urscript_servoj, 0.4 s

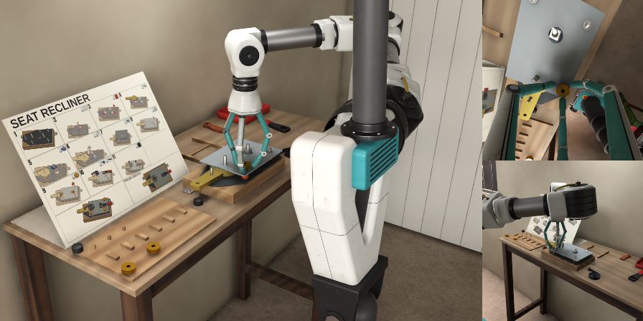R joints 125 65 -116 118 -79 86 56, 423 -253 71, -1 0 -100, -99 10 1, 35, tips 0 -24 199, 21 12 199, -21 12 199. Torso joints 276. Base. Camera -307 791 708, 52 -73 -44, -81 -58 1
servoj([2.1859, 1.1423, -2.0174, 2.0604, -1.3732, 1.5092, 0.9687])
rq_move(204)
set_thumb([0.000, -0.024, 0.199])
set_index([0.021, 0.012, 0.199])
set_middle([-0.021, 0.012, 0.199])
set_torso([0.276])
set_base([0.000, 0.000, 0.0000])

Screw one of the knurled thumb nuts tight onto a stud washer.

servoj([2.1434, 1.1449, -1.9671, 2.0655, -1.3918, 1.5292, -0.0988])
set_torso([0.277])
set_base([0.000, 0.000, 0.0001])
